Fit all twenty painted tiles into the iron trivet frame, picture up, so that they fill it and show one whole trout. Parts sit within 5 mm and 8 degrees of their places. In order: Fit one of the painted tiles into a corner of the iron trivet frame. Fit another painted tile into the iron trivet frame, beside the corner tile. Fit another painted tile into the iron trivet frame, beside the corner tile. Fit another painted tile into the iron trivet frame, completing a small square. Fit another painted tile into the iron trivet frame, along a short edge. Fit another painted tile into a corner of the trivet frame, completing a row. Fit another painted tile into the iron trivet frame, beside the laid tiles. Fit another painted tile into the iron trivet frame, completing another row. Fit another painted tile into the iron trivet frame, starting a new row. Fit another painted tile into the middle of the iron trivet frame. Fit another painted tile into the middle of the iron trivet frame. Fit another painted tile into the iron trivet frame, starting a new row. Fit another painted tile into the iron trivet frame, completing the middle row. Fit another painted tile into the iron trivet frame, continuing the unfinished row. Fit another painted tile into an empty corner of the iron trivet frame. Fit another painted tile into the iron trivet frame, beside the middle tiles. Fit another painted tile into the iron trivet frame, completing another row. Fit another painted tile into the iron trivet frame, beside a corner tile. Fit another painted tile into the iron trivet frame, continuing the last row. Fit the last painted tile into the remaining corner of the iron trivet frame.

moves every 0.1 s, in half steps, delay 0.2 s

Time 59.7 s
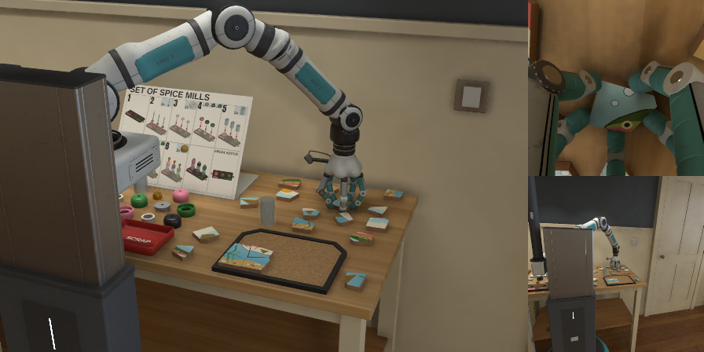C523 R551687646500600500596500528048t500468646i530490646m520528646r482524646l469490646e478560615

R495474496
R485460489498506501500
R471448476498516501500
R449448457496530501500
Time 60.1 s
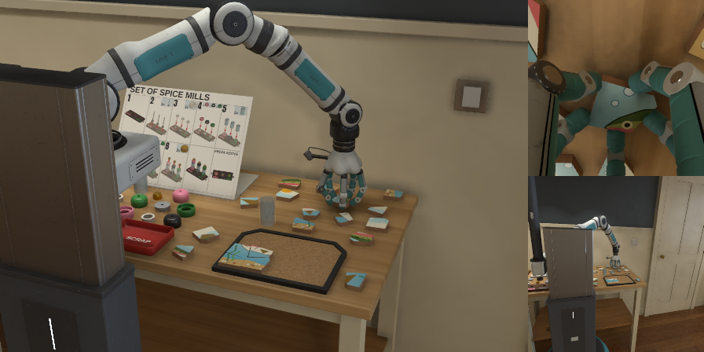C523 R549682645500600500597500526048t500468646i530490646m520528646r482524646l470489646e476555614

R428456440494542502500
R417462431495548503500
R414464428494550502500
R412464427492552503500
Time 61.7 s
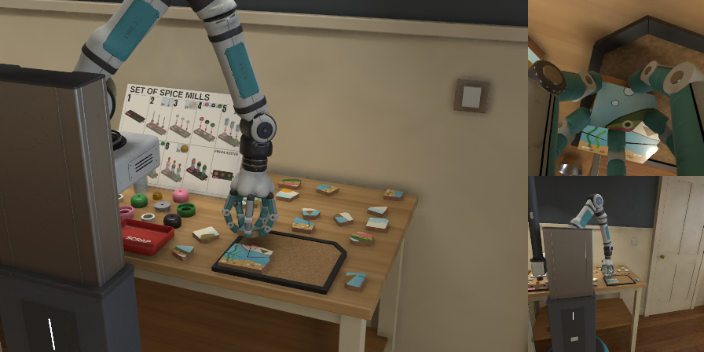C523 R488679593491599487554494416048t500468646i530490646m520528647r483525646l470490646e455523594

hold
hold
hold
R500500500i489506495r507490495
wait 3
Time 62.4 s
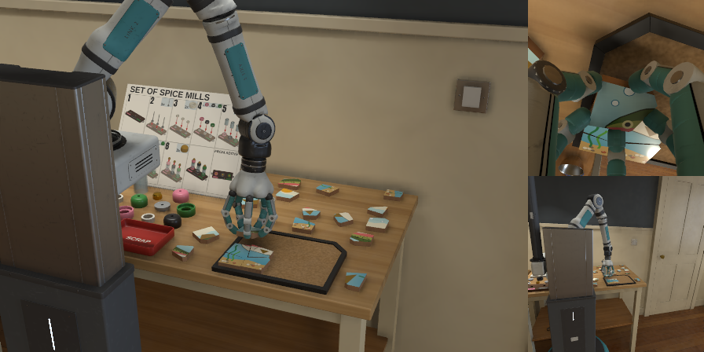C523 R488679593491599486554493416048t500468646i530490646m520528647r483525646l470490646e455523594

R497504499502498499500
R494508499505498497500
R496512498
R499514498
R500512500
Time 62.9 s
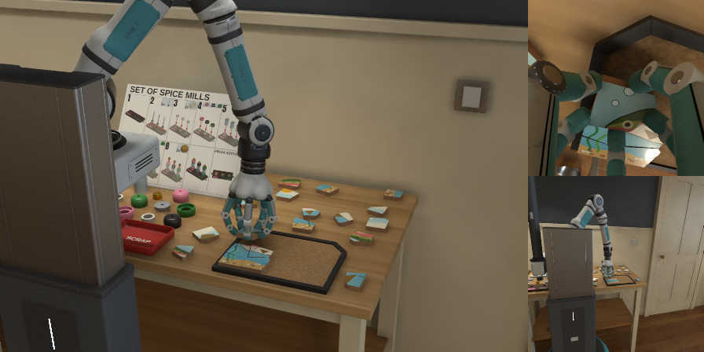C523 R488681593493599488555494416048t500468646i530490646m520528647r483525646l470490646e456524594

R500508500
R498504497
R497500495500498500500
R495498493
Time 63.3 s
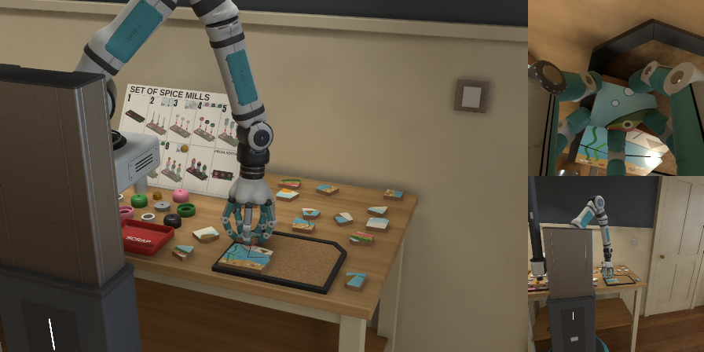C523 R488683593493599488555494416048t500468646i530490646m520528647r483525646l470490646e458526594

R497498492
hold
R498500497
hold
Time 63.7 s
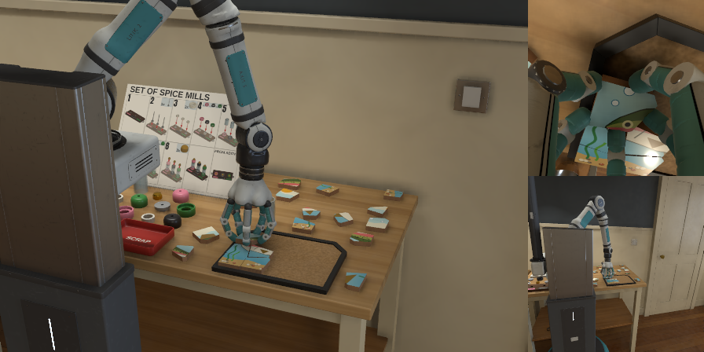C523 R488683592493599488555494417048t500468646i530490646m520528647r483524646l470490646e458525593

hold
Rt500506498i491505496m494491497r505493497l506504498
Rt500502499i497502499m498497499r502498499l502501499
Rt500499500i501500500m500501500r500501500l499500500
hold
Rt500499500m501500500r499501500l499500500
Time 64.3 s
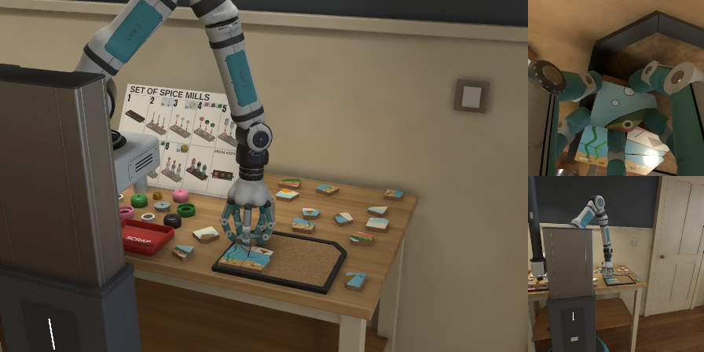C523 R487683592493599488555494417049t500467646i531490646m521528647r483525646l469489646e458525593

Rt500499500i501500500m501500500l499500500
Rt500497500i502499500m502502500r498503501l497499500
Rt500495500i506498500m503505500r494507501l494499500
Rm502504499r493509501l495499500
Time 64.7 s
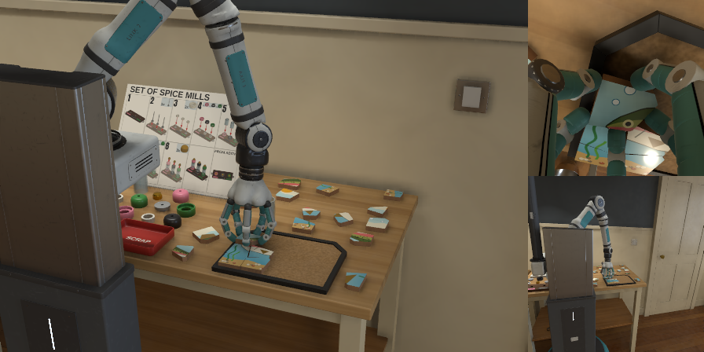C523 R487683592493599488555494417052t500466647i533489647m522530647r482525646l468489646e458525593

Rt500497500i503499500m500501499r493509501
Rr495506501
Rr496504500
hold
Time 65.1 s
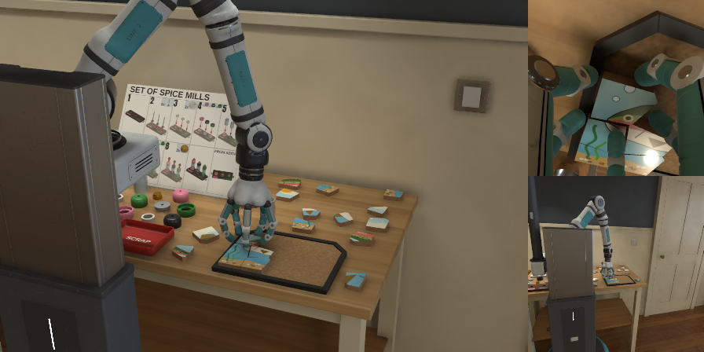C523 R487683592493599488555494417064t500461647i538488647m524533646r476533646l463488646e458526593

Rr499501500
Rr502497500
R500496500t500502500i498501500m499499500r501499500l501501500
R500488500m499498500r503497500
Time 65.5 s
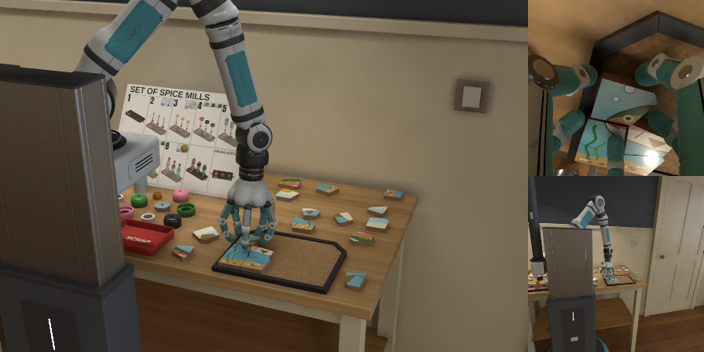C523 R487683591493599488555494417066t500461647i538488647m523532646r474536646l463488646e458526593

R500478500500498500500r503496500
R509474506500492500500
R527474515503484501500
R556482529504468502500r501499500
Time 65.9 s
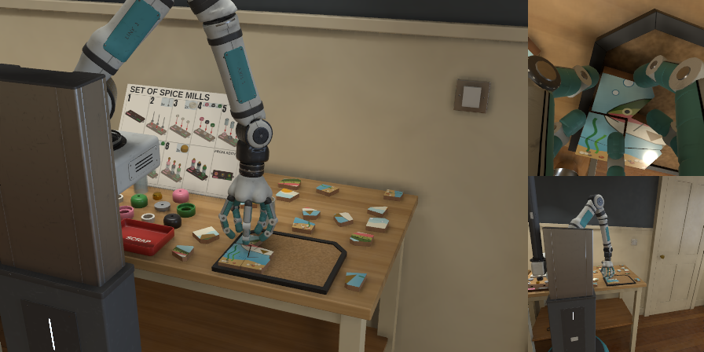C523 R488680592493599488558494419060t500463647i536488647m522531646r477532646l464489646e455523593

R581490541505454504500
R597496550508444504500
R604496553509440503500
R604496553508440502500
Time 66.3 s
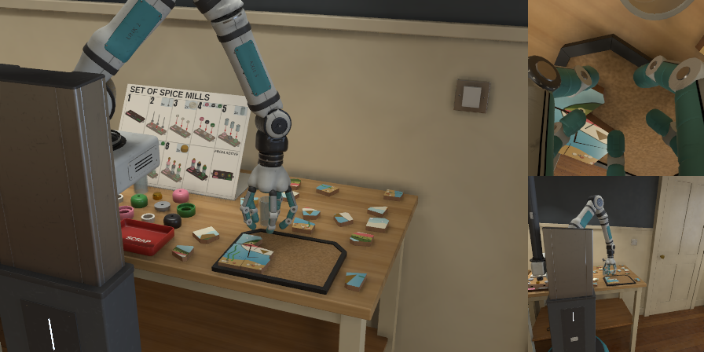C523 R505677601494599490581499441059t500463647i536488647m522531646r478531646l464489646e459527596

R604496553507438500500
R605498554507438500500
R605500554506440501500
R602502554506440501500
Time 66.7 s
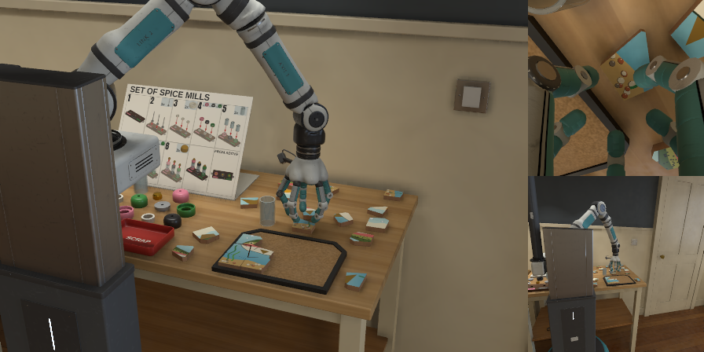C523 R529677613496600494599503485059t500463647i536488647m522531646r478531646l464489646e468536600

R604502553506438498500
R604502553508438497500
R601502552508440497500
R593502548505444497500
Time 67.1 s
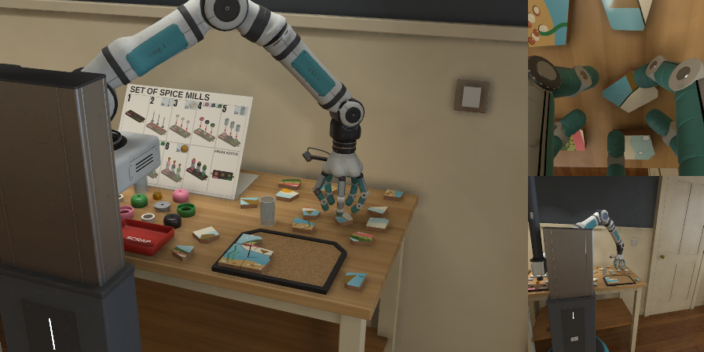C523 R550677624497600496597504526059t500463647i536488647m522531646r478531646l464489646e475547604

R583502543505450497500
R566504533505462497500
R546504522502474496500
R525502512501484497500
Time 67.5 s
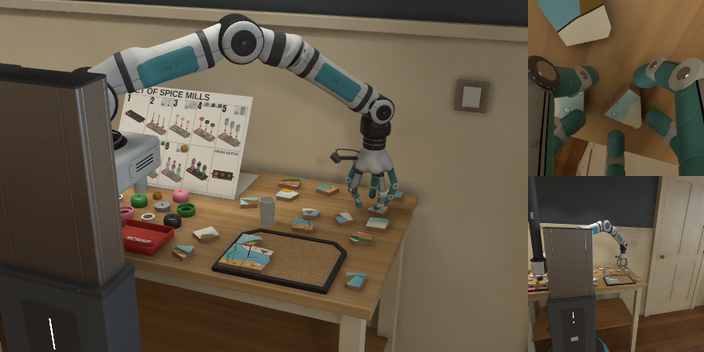C523 R571679635499600499577501564059t500463647i536488647m522531646r478531646l464489646e484571608

R508498504
hold
hold
hold
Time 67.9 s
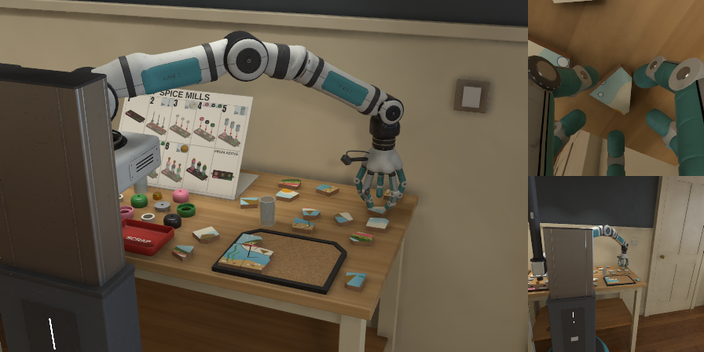C523 R575680637500600500572500570059t500463647i536488647m522531646r478531646l464489646e485576609

hold
hold
R497496499
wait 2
R496500498m500501500
R496516498t500504500i496501500m498498500r502497500l503501500
R496530498t500505500i495501500m497497500r503496500l504501500
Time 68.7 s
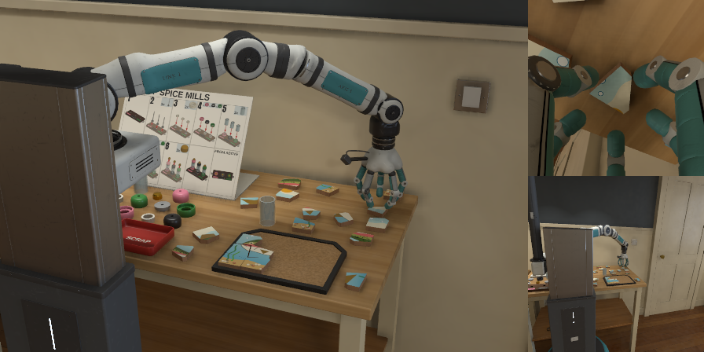C523 R575680637500600500572500569059t500463647i536488647m522531646r478531646l464489646e485576609

R497532499t500505500i495501500l504501500
R499524498t500505500i495502500m498497500r503496500l504501500
R497512499t500505500i495502500m498496500r503496500l504501500
Rt500505500i495502500r503496500l504501500
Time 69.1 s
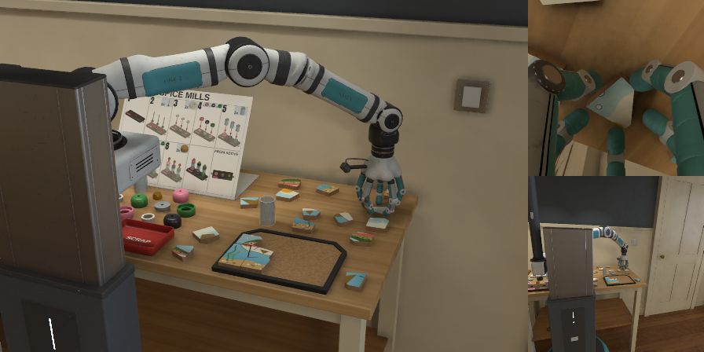C523 R575686637500600500572500569051t500468647i531490647m520528646r480527646l467490646e486580609

Rt500505500i499500500m498497500r501500500l504501500
Rt500505500i500500499m497497500r500501500l499500500
Rt500505500i500500499m497497500
Rt500505500m497497501
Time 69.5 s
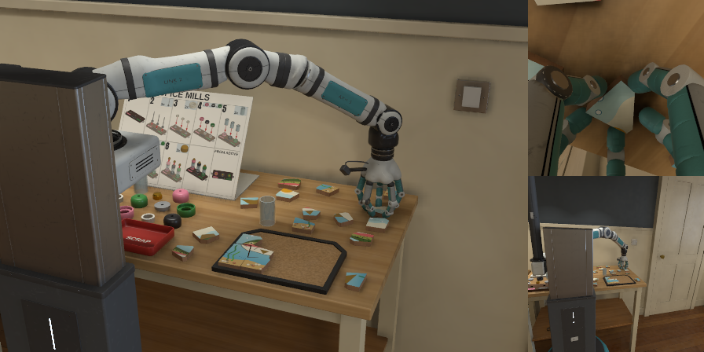C523 R575687637500600500572500569042t500475647i530490647m517524646r482526647l470491647e486581610

Rt500499500m498496501
Rm497496500
hold
Rt500506498i495502498m497496497r503495498l505501498
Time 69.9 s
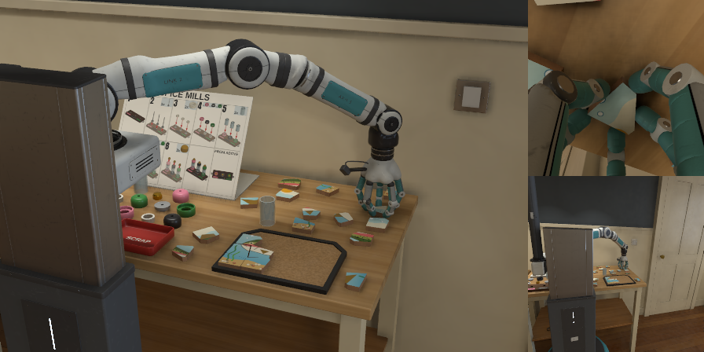C523 R575687637500600500572500569039t500476647i530490647m515521647r481526647l468490647e486581610

Rt500508497i493502497m496494496r505493497l508502497
R498494497t500507498i494502498m497495497l507502498
R496482498t500506498i493502498m496494497r505494497l507501498
R492470496t500507497i492502497m495493496r506493496
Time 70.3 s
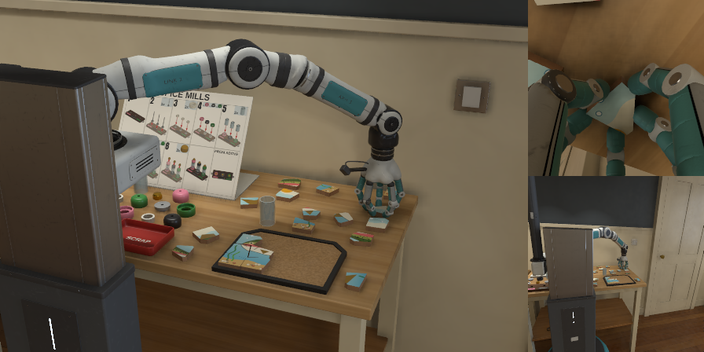C523 R575687637500600500572500569035t500477647i529491646m514519646r482525646l470491646e486581609

R470458489500496500500r506493497l507501497
R446452478498494501500
R425458469497492502500t500508497i491502497m494493496l508502497
R412472463497490502500t500508496i490503496m494492495r507492496l509502497
